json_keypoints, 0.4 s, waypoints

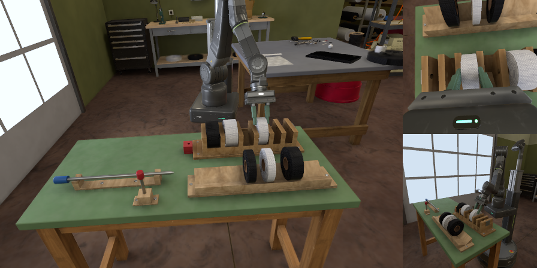R 478 261 118, 49 12 -86, 25 -97 0, 38. Base. Camera 1356 231 580, -83 -21 -51, -21 98 -5
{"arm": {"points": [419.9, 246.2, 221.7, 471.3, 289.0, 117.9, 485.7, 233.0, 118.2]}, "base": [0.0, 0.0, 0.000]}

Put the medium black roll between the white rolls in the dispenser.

{"arm": {"points": [422.4, 246.0, 223.4, 472.2, 294.6, 119.8, 489.4, 228.0, 119.6]}, "base": [0.1, -0.2, 0.000]}
